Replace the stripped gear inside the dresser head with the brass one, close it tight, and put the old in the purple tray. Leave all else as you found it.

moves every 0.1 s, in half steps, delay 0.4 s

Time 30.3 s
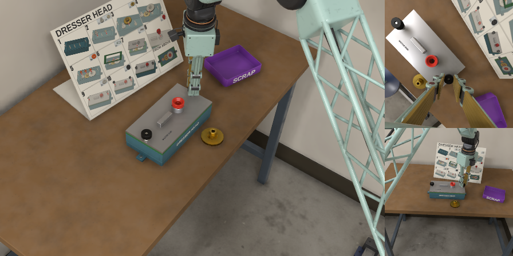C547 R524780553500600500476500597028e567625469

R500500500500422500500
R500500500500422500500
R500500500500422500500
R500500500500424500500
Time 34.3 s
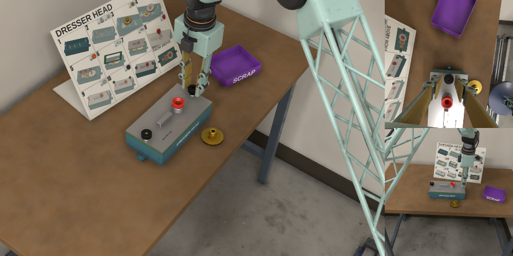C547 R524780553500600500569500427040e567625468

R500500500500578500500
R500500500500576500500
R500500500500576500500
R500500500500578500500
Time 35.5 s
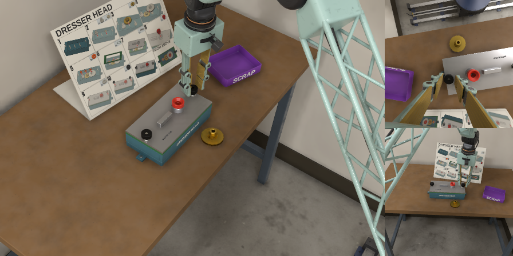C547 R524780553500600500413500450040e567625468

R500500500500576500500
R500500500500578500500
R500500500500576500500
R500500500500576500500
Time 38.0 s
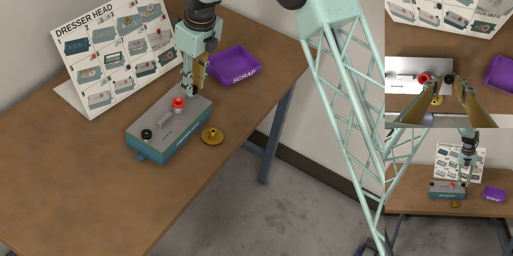C547 R524780553500600500565500576029e567625469

R500500500500472500500
R500500500500440500500
R500500500500424500500
R500500500500422500500
R500500500500422500500
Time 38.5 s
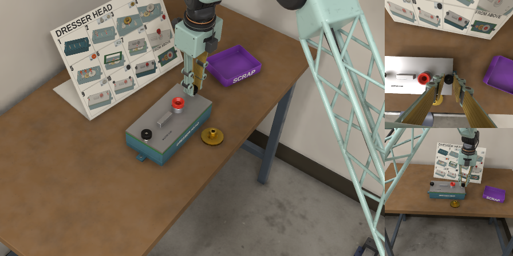C547 R524780553500600500562500578028e567625469

R500500500500422500500
R500500500500422500500
R500500500500422500500
R501500502500422500500
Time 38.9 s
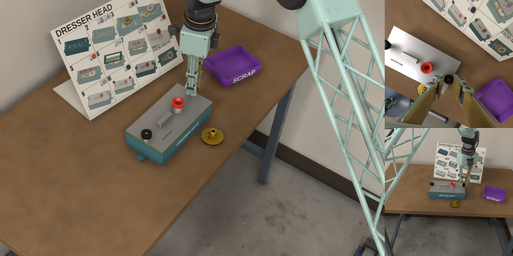C547 R524780553500600500509500600028e567625468

R501500502500422500500
R500500500500422500500
R500500500500420500500
R500500500500420500500
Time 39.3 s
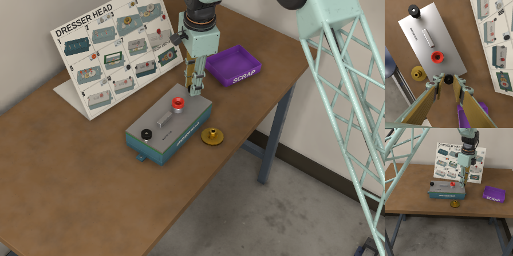C547 R524780553500600500450500587028e567625468

R501500502500422500500
R500500503500422500500
R498500501500422500500
R498500501500422500500
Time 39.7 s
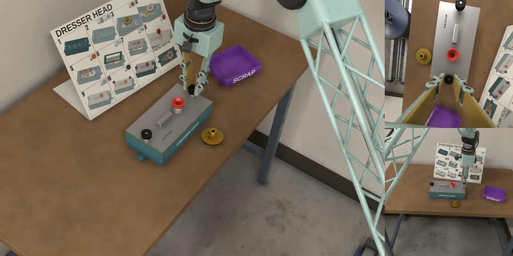C547 R524780553500600500409500541028e567625468

R500500503500422500500
R500500503501422502500
R498500501501422502500
R498500501500422500500
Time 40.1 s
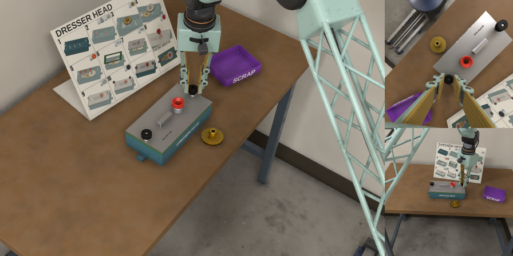C547 R524780553500600500402500482028e567625469

R498500501500422500500
R498500501500420500500
R498500501500420500500
R498500501501422502500
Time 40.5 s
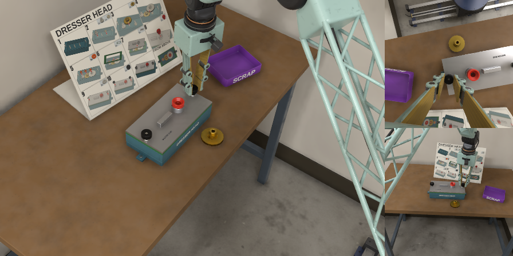C547 R524780553500600500430500428028e567625469

R498500501501422502500
R500500500500422500500
R500500500500422500500
R500498500500432500500
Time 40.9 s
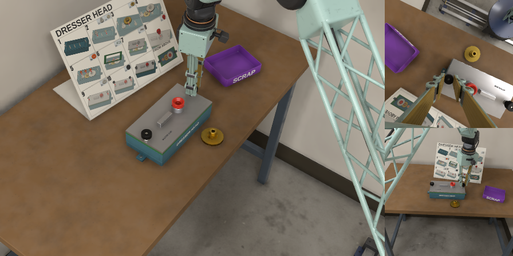C547 R524780553500600500485500401028e568625468

R500496500500462500500
R500494500
hold
hold
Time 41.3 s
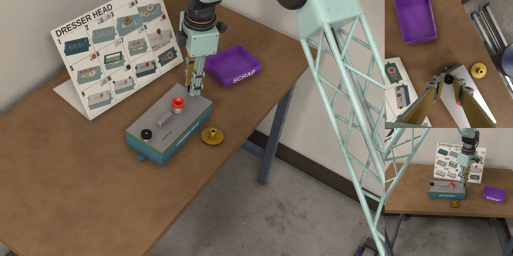C547 R524780553500600500543500410028e568625468

hold
R500484500
R501470502
R511464504
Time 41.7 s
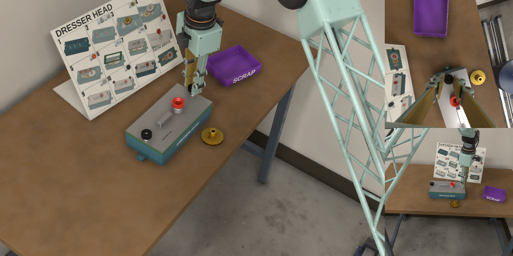C547 R524779553500600500552500415028e568625468

R524474509
R547498517500500500500
R566522526
R573548528
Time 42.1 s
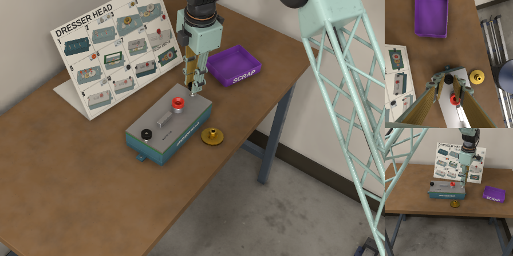C547 R525775553500600500552500415028e569622467

R569564526
R553572521
R536570516
R522562509
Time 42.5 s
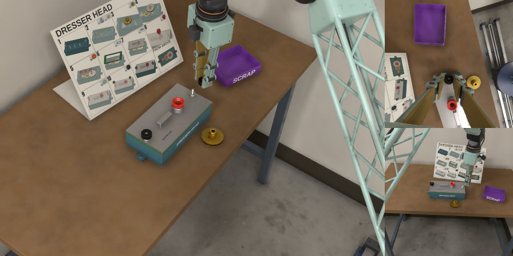C547 R536776558500600500552500415028e576623471

R512552506
R504538502
R500526500503500500519
R499514498
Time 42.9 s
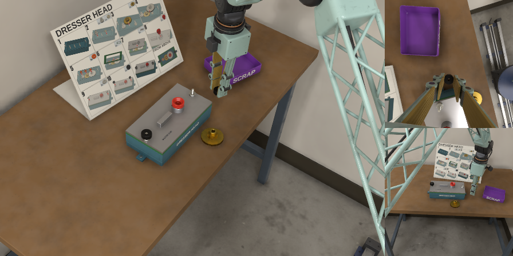C547 R547792562499600499552500415028e579632479

hold
hold
hold
hold
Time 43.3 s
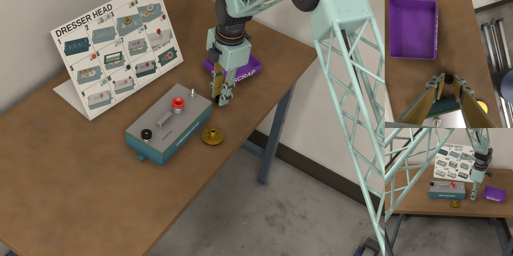C547 R548799562500600500552500415029e579635480

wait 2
R500484500499500498500
R500464500
R499444498499506498500
R498434497499518498500
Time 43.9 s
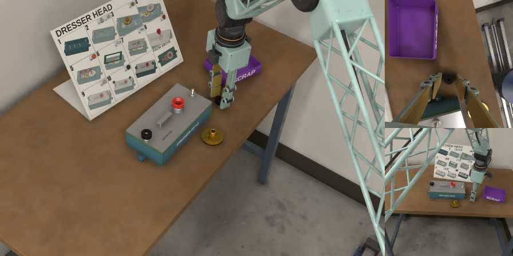C547 R548800562500600501552501415048e579635480

R490434490500540500500
R479440478498560501500
R467448465497570500500
R458454456499572498500
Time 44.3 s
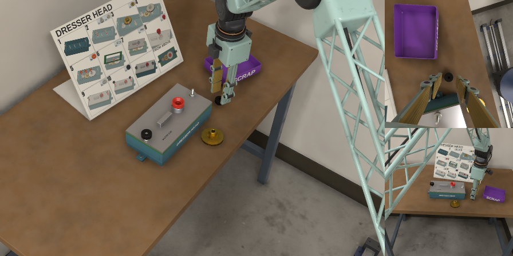C547 R548791562500600500549500413048e579629476

R450460450499570498500
R449468448497570500500
R448476446497570500500
R448478444498570501500
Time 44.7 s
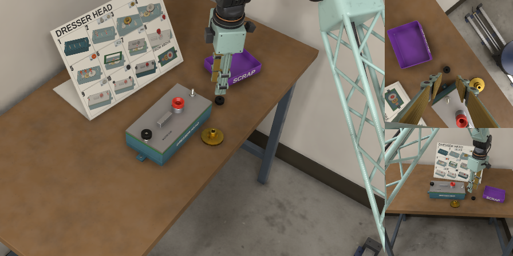C547 R542778556500600500504500400048e577619468

R446480443498568501500
R448484446497568500500
R448488446497568500500
R448490446498566501500
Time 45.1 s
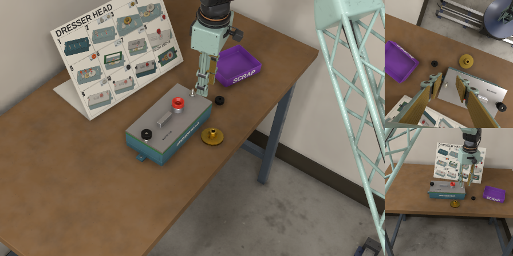C547 R530771544501600501451501413048e571613459

R448494446498566501500
R447496445498566501500
R448496444498566501500
R448500444498568501500
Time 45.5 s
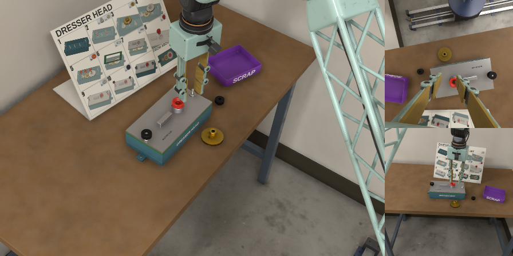C547 R519767532501600501413501450048e565608452

R448506446497568502500
R448510446498566501500
R454514452498566501500
R458518456498570501500
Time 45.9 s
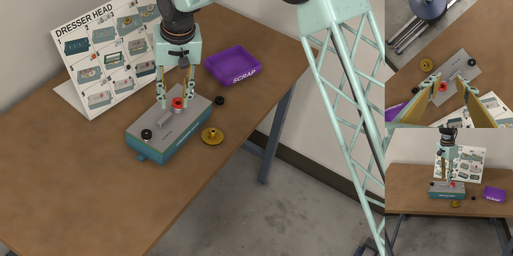C547 R507766520501600501400501500048e558606444

R470524470500572503500
R480526480500570503500
R493520490498554501500
R498508497498524501500
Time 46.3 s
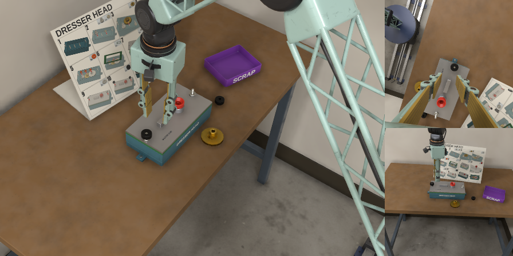C547 R496769508501600500414501550048e551607440

R500500500
hold
hold
R494518499500500503500
